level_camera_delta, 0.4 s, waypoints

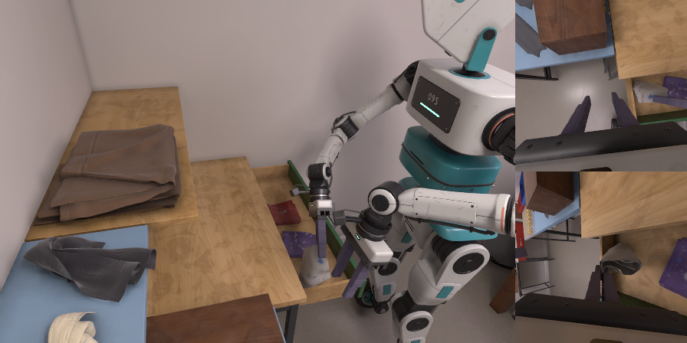R 222 784 723, 3 73 -68, -2 68 73, 4. L 226 666 523, -20 98 -5, -24 0 97, 50. Base. Camera 1575, 1 55 83, 100 -3 0

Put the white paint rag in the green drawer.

R500519495502502500496 L500500500 B500500500
